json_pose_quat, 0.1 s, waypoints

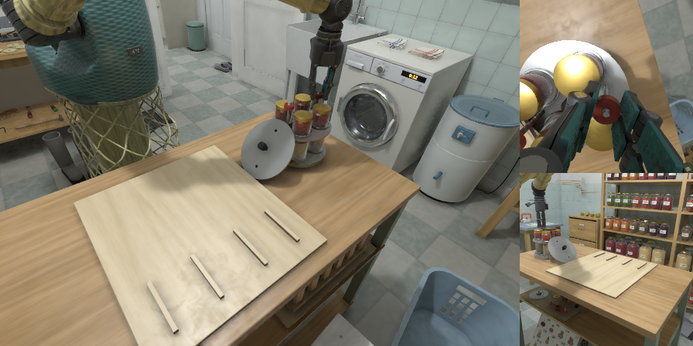R 868 154 203, 0 -1 -100, 83 56 0, 25. Base. Camera 1171 -624 565, -41 64 -65, 82 57 3
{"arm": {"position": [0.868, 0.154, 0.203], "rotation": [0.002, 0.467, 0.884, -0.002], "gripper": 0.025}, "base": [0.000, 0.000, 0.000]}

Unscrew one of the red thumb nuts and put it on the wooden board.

{"arm": {"position": [0.869, 0.154, 0.204], "rotation": [0.001, 0.252, 0.968, 0.002], "gripper": 0.019}, "base": [0.000, 0.000, 0.001]}
